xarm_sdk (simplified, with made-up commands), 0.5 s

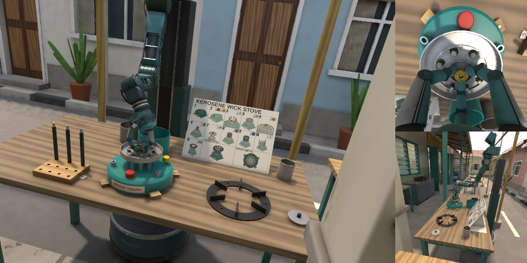R 473 163 135, -1 -1 -100, -31 -95 1, 21, tips 0 -18 151, 16 9 151, -16 9 152. Base. Camera 1309 621 595, -89 -26 -36, -32 94 12
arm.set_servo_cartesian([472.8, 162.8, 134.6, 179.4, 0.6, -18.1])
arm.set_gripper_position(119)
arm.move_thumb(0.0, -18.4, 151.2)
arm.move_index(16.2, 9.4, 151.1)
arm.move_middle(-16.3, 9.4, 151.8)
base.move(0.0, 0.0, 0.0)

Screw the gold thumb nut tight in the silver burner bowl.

arm.set_servo_cartesian([472.9, 162.5, 136.0, 179.9, 0.0, -59.0])
arm.set_gripper_position(140)
arm.move_thumb(0.0, -20.9, 151.3)
arm.move_index(17.3, 9.9, 151.4)
arm.move_middle(-17.5, 10.0, 152.0)
